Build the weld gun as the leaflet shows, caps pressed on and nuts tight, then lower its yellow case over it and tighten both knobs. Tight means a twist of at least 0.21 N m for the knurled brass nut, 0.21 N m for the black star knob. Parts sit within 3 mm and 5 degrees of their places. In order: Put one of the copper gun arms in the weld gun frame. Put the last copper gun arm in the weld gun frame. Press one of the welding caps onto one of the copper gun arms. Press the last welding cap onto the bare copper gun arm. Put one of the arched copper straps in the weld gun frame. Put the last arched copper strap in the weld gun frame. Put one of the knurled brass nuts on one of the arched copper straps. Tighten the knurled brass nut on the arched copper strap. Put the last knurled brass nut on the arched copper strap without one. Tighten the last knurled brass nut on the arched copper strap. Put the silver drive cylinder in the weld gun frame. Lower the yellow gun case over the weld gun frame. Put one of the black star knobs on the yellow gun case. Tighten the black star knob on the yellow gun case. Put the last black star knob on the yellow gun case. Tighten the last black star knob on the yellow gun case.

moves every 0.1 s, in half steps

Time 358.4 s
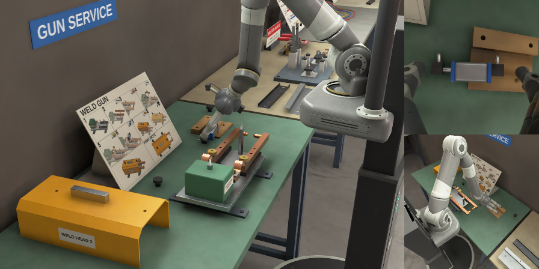C524 R511693699456584533535483592142t500416675i530622659m500581678r470622659e553541647

Ri500503497
R500502500i500503497
R500518500503500499500
R500534500
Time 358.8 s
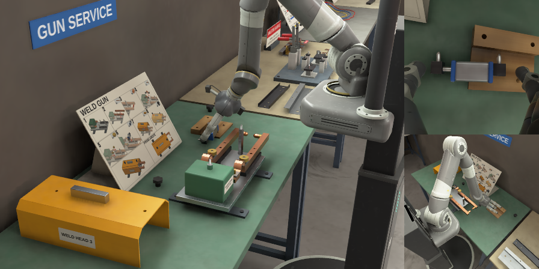C524 R511696699456583533535481592142t500416675i530622660m500581678r470622659e551543646

R498532499502500501500
R500522500i500504496
R503512499
R502506501
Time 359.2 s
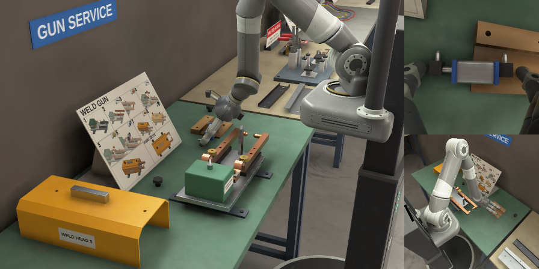C524 R511699699455583533535482592142t500416675i530622659m500581678r470622659e547548647

Rt500501501
hold
Rt500505501i500503497m500495500r500503498
Rt500513500m500488500
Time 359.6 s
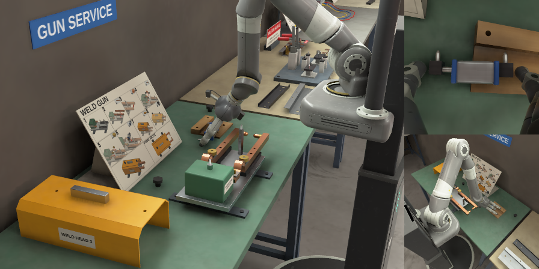C524 R511699699455583533535483592141t500416676i530622659m500580678r470623659e547547648

Rm500488500
Ri500503497m500495500
Rt500502501m500494501
Rt500508503i500500499m500480502r500495504
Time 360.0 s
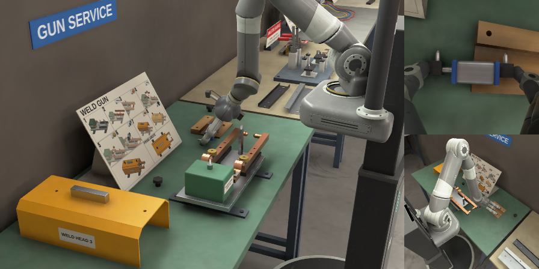C524 R511699699455583533535483592127t500422675i530621661m500572678r470624657e547548648

Rt500517504i500497502m500466501r500493506
Rt500522504i500494505m500463500r500493506
Rt500526503i500494504m500461499r500492506
Rt500526502i500496503r500492506
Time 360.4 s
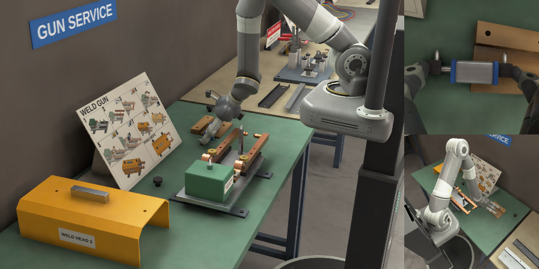C524 R511699699455583533535482592124t500423676i530612668m500570678r470615664e547548647

Ri500496503r500492506
Ri500494504r500492505
Ri500497502r500492505
Rr500492505
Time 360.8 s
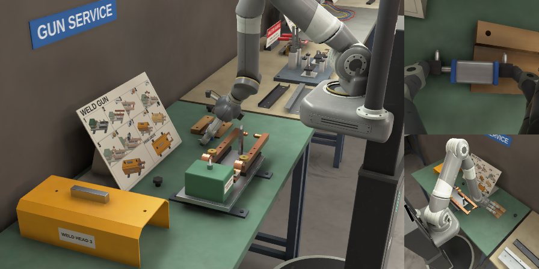C524 R511699699455583533535482592124t500423676i530607671m500570678r470607670e547548647

R500498500i500499500r500492505
R500494500r500492504
R500484500i500498501r500495502
R500472500i500495503r500497501
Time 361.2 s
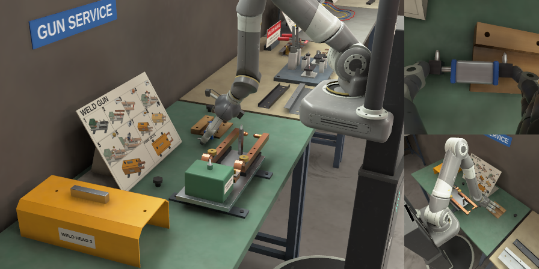C524 R511697699456583534535481592124t500423676i530606671m500570678r470597675e548546647

R502464501i500494503r500497501
R502464501e527472488
R500476500e516484488
Ri500497501e506494496
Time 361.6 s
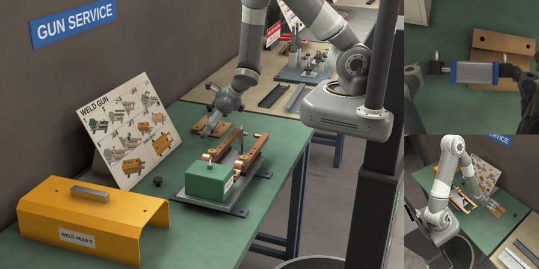C524 R511691699456583534535481592124t500423676i530599674m500570678r470595676e553541645

R500498500i500496502
hold
R501498503
R493494521495502502500
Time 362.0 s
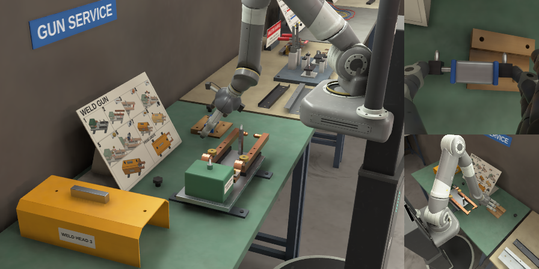C524 R511691700456583533535482592124t500423676i530596676m500570678r470595676e553541645

R486490542489502506500
R481488562484502506500e524490589
R480492570482502507500e523498591
R479500567482504507500e523506597
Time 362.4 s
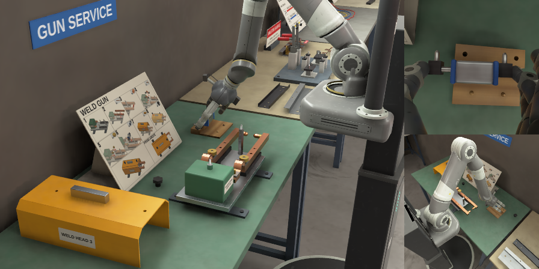C524 R506690713452584525538494592124t500423676i530596676m500570678r470595676e557539662

R481506564483504508500e524512598
R484508556486502507500e524514589
R489510545487500505500e521516575
R492512529e511516549
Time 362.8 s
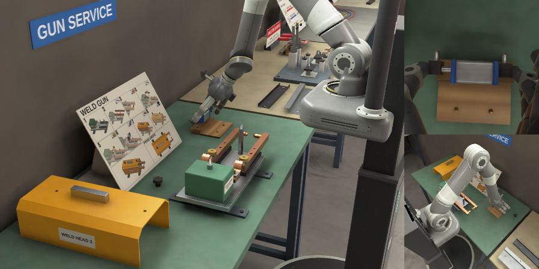C524 R503692723449584517540505592124t500423676i530596676m500570678r470595676e562542681

R498516510497500501500
R498514499
R499508497
R500506500
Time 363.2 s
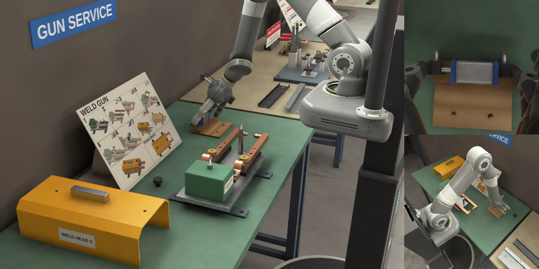C524 R502695724449584516539506592124t500423676i530596676m500570678r470595676e561545684

R502502501
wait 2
Rt500517503i500499500m500475501
Rt500504501i500499500m500494501
Rt500499500i500501500m500501500
Rt500498500i500501500m500502500
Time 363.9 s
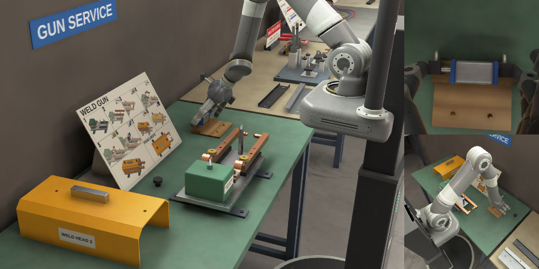C524 R502695725449584517539506592126t500421675i530595676m500571678r470595676e561545684

Rt500497500m500503500
Rt500495500i500503498m500507500r500504498
R500500500t500494501i500515491m500508500r500515492
Rt500497501i500521487r500520489
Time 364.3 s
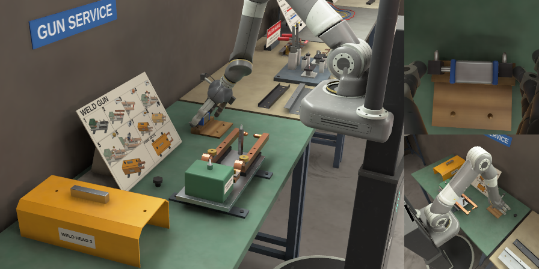C524 R502695725449584517540506592138t500416675i530600674m500578678r470599674e561545684

Rt500501501i500521486r500520488
Rt500503500i500514490r500515489
Ri500509493r500510492
Ri500505495
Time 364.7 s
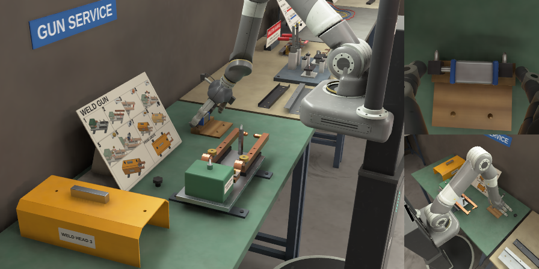C524 R502695725449584517540506592140t500417676i530621660m500580678r470620662e561545684

Ri500503497r500505496
R501502498502500501500i500502498r500503497
R500506496514502504500
R498506495522502505500r500502498
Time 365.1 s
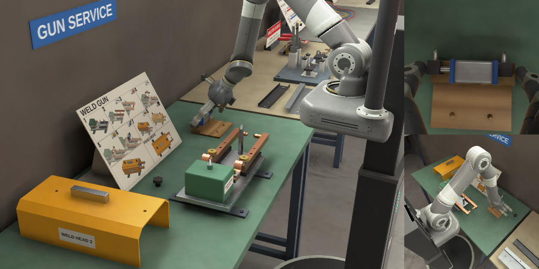C524 R503696724448583520540503592139t500418676i530624657m500580678r470622659e557546681

R498502495516502503500r500504496
hold
hold
hold
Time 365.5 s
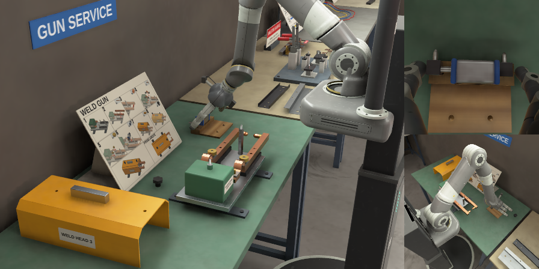C524 R502696724447581526541497591139t500418676i530625657m500580678r470622660e553548675

Rt500505500m500495500r500503497
R500498500t500512500m500488500
Rm500488500
Rt500507500m500495500
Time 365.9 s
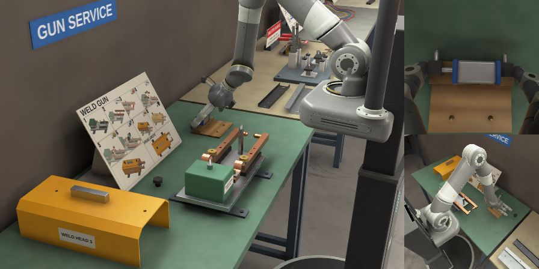C524 R502696724447581526541497591126t500424676i530625657m500574678r470621660e553548675

Rt500500502i500499501m500492502r500503497
Rt500509503i500495505m500477503r500499500
Rt500519503i500493506m500463501r500496503
Rt500523503i500493506m500464501r500494505
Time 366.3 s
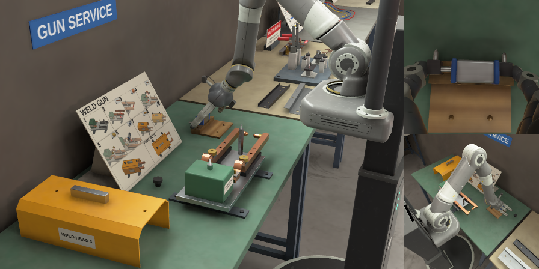C524 R502696724447581526541497591124t500423677i530621660m500571679r470616664e553548675

Rt500525502i500492506m500463499r500495504
Ri500492506r500496503
Ri500492506
Ri500492505r500497502
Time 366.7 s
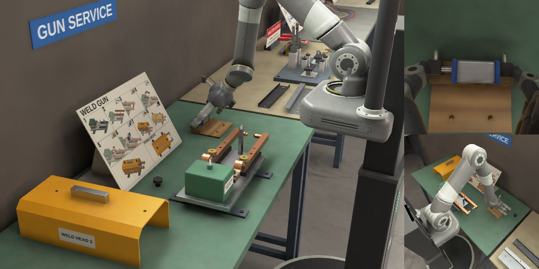C524 R502696724447581526541497591123t500424677i530611668m500571679r470610669e553548675

Ri500492505m500462499
R500500500i500493504r500498501
R500496500i500492504
R500490500r500498501
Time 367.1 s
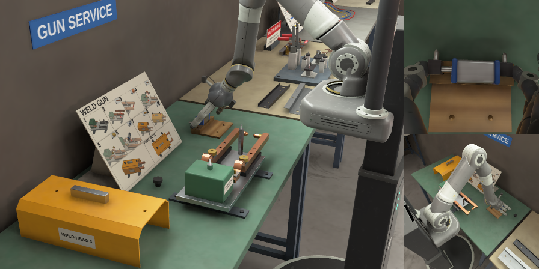C524 R502696724447581526541497591123t500424677i530601673m500571679r470607670e553547675

R500480500i500494503r500496502
R502472501i500494502r500496503
R500468500i500495502r500495502
R500472500
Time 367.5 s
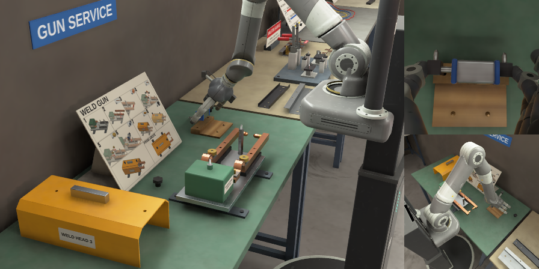C524 R502690724447581526541497591123t500424676i530595676m500571679r470602674e557543674

R500482500r500501499
Rr500497501
Rr500495502
hold
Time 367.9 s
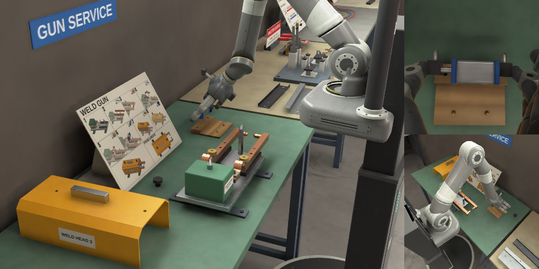C524 R502689724447581526541497591123t500424676i530594676m500570679r470599674e559542674

R501492498m500463499r500495502
R502462495499502497500e527472483
R504432486496506494500e553448469
R508420471494514489500
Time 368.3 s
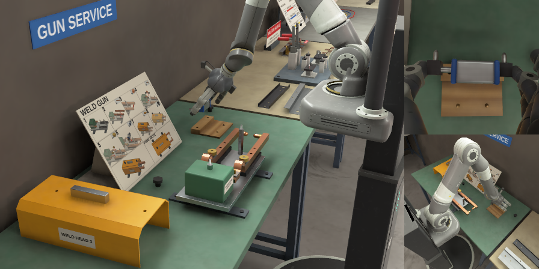C524 R503679722451583526544498590123t500424676i530594676m500570679r470595676e565536670

R510424458490520483500
R510426457489522480500
R513426455487524479500e577462495
R515428447484526477500e558472482
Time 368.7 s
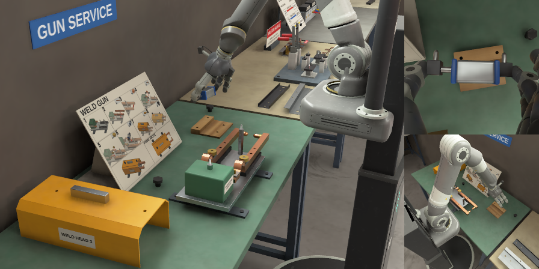C524 R506663712468591526559497580123t500424676i530594676m500570679r470595676e582524666

R512432438480528476500
R513432431476532474500
R517432427471536472500
R522436416465542471500
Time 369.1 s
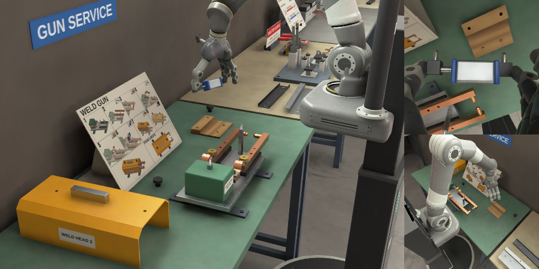C524 R511648697492599513578498562123t500424676i530594676m500570679r470595676e590521660

R528442403456548470500
R532458394449554473500
R533478390442558477500
R535504391440556482500
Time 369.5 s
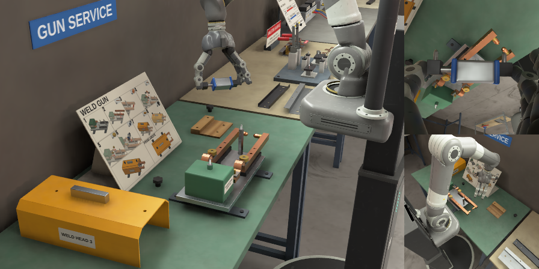C524 R518641672508596474597499525123t500424676i530594676m500570679r470595676e590521660

R537526392439556489500
R539548397442554494500
R538562405445550500500
R534572414450546504500
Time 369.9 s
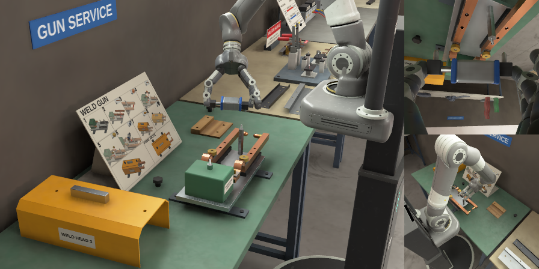C524 R525651651496580440600499491123t500424676i530594676m500570679r470595676e589522665

R531578424457542509500
R527578438465534509500
R521578452474526508500
R514570469484518506500e452560579
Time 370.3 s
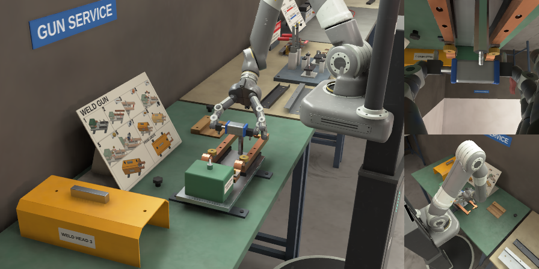C524 R530670636472560425594499465123t500424676i530594676m500570679r470595676e578532681

R508558486492510503500e464552561
R506538496e476534535
R503516499e490514513
hold
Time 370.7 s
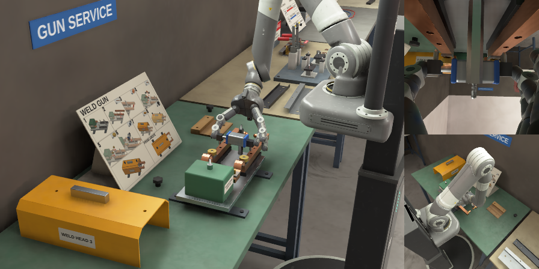C524 R531676635470558424593499462123t500424676i530594676m500570679r470595676e573540690

hold
hold
R503502499
R504504500498500499500
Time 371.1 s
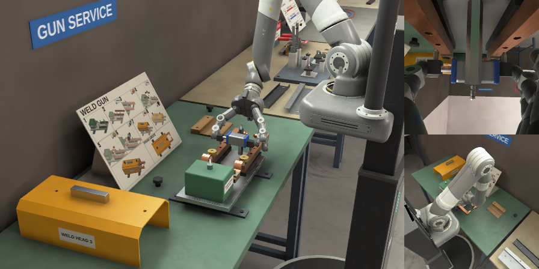C524 R531677635470558424593499462123t500424676i530594676m500570679r470595676e573540690

R504504500
hold
hold
hold
R500500500499498502500
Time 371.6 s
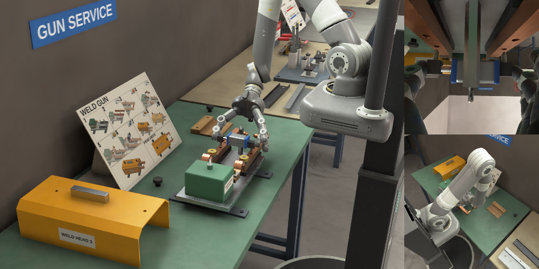C524 R532677635470557424593498462123t500424676i530594676m500570679r470595676e572541691

R500502500497498501500
R500506500
R502508501
R502510501
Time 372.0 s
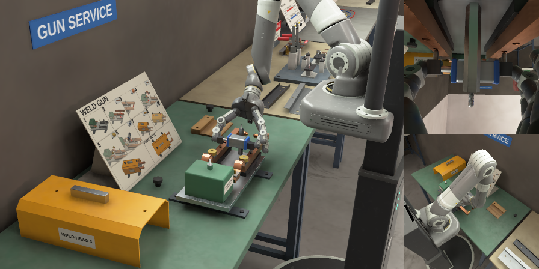C524 R532679635470556423593498463123t500424676i530594676m500570679r470595676e571543692

R500512500
R499512502
R500512500
R500512500
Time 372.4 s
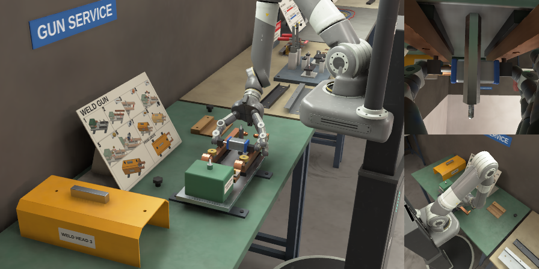C524 R532682635470556423593498463123t500424676i530594676m500570679r470595676e569545694

R500512500
hold
hold
R502502501t500519502m500472501
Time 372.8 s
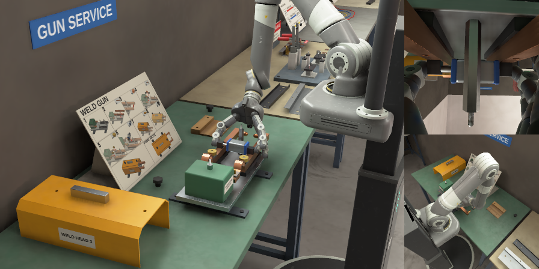C524 R532683635470556423593498463123t500423676i530594676m500570679r470595676e568547695

Rt500506501m500491501
Rt500499500m500501500
Rt500498500m500502500
Rt500497500m500503500
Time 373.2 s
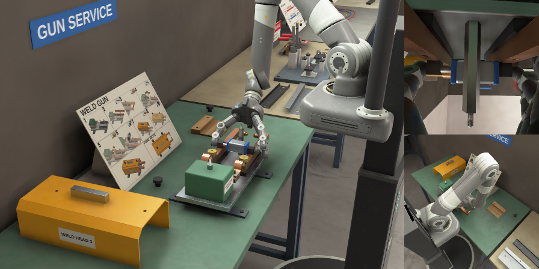C524 R532683635470556423593498463129t500420676i530594676m500573678r470595676e568547695

R500500500t500496501m500504501
Rt500492501i500514493m500510500r500514493
Rt500494500i500517491r500520489
Rt500498499i500517490r500522487
Ri500516489r500516489
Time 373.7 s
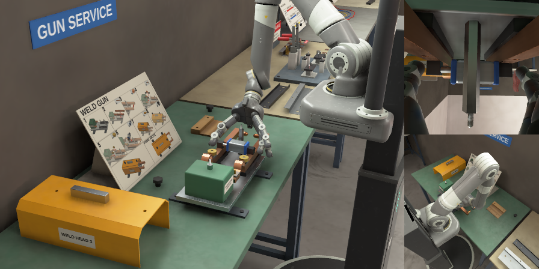C524 R532683635470556423593498463145t500414676i530609669m500582679r470613667e568547695

Ri500513490r500511491
Ri500510492
Ri500506495r500504496
Ri500504497r500505496
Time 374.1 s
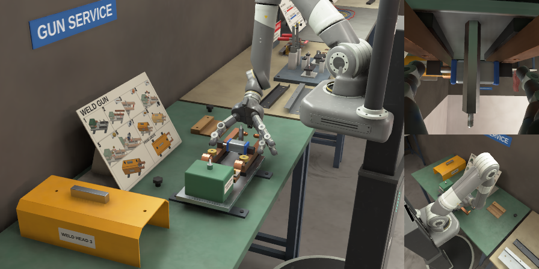C524 R532683635470556423593498463144t500415676i530622659m500582678r470620661e568547695

Rr500503497
R500494500t500499500r500505496
R496464500r500502498
R487434501
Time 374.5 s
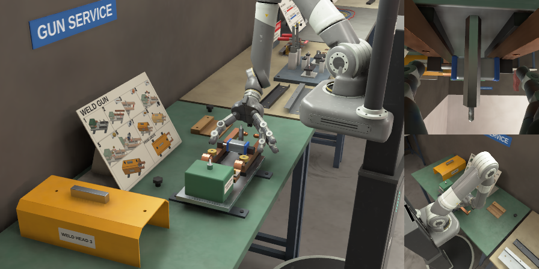C524 R531680635470556423593498463145t500414676i530625657m500583678r470624657e570544693

R457420498
R428422494
R423432490
R439444484
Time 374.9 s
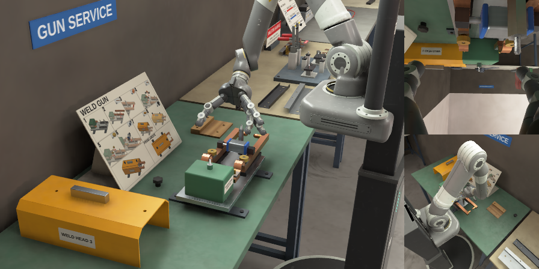C524 R519663634471557423593498463145t500414676i530625657m500583678r470625657e576532680

R468468488
R491490496
hold
R499500502
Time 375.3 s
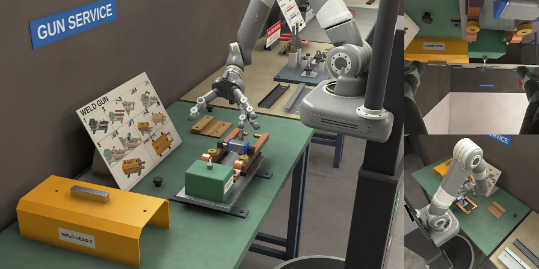C524 R514659632470557423593498463145t500414676i530625657m500583678r470625657e577531677

hold
Rt500499501i500495504m500502500r500495504
Rt500497501i500485512m500504500r500485512
Rt500495501i500476517m500506500r500475517
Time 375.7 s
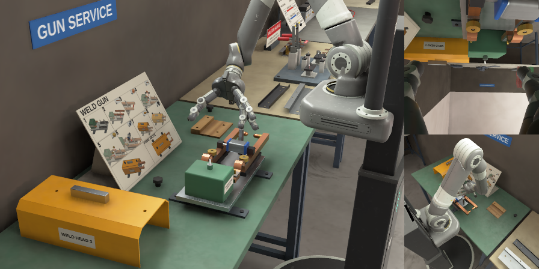C524 R514659632470556423593498463149t500412676i530620661m500585678r470620661e577531677

Rt500495500i500474516m500506500r500473516
Ri500480511r500479511
Ri500487506
Rr500495502
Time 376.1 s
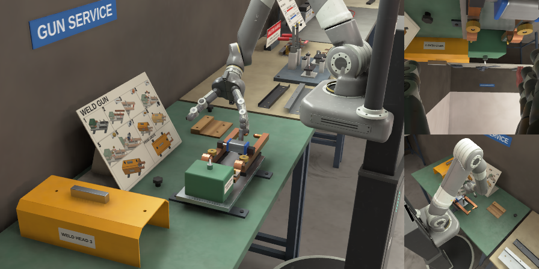C524 R514659632470556423593498463152t500407676i530594677m500591678r470593677e577531677

hold
hold
B498500496
B495500489
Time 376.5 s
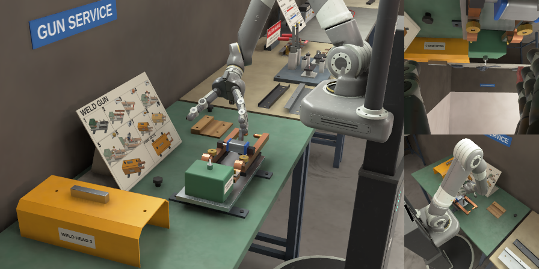C524 R515659633470556423593498462152t500407676i530591678m500591678r470591678e577531677

B492500481
B488500473
B485500466
R502498501 B482501459
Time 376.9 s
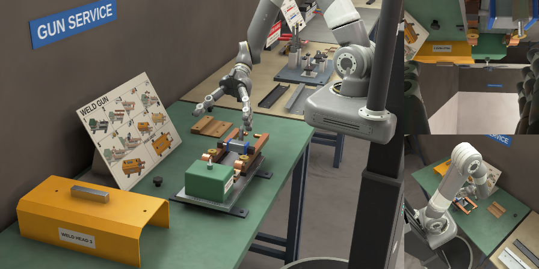C524 R520659641463556426589498454152t500407676i530591678m500591678r470591678e585531679

B479501452
R501500503 B476501447
B474501442
B472502435
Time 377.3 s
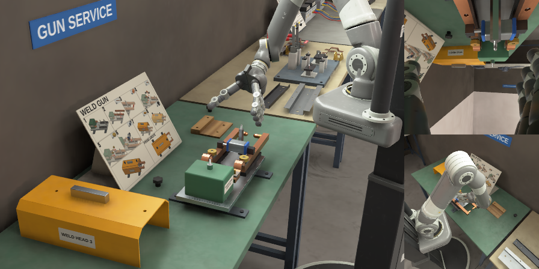C524 R531659654451556434579498439152t500407676i530591678m500591678r470591678e601531681

B470502430
B468502428
B466502426
B465503422
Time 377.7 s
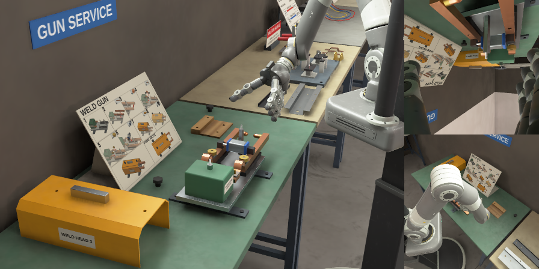C524 R549659669437556447564498423152t500407676i530591678m500591678r470591678e623531679

B465503419
R502500501500502500500 B465503420
B464503421
B464503421
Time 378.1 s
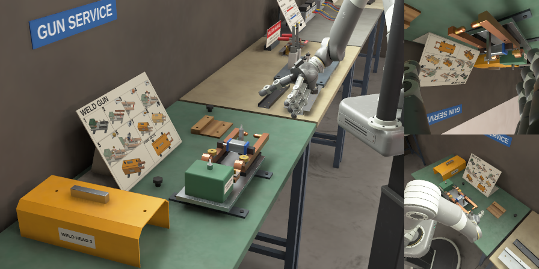C524 R573659679425556465541498409152t500407676i530591678m500591678r470591678e646531670

B465503422
B466503424
B467503427
B469502431
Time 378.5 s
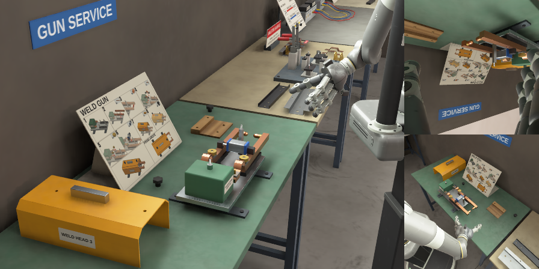C524 R597659683419556484519498402152t500407676i530591678m500591678r470591678e666531657

B471502436
B473502439
B476502444
B479502451
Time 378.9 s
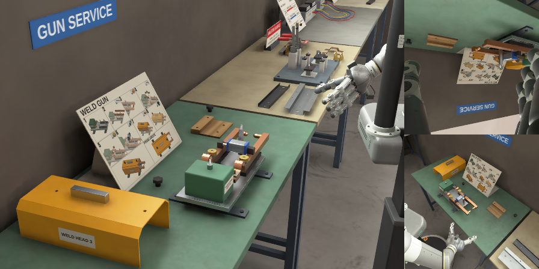C524 R615659682417556499500498400152t500407676i530591678m500591678r470591678e679531643

R497500501 B481501458
B484501465
B487501470
R500500500 B491501477
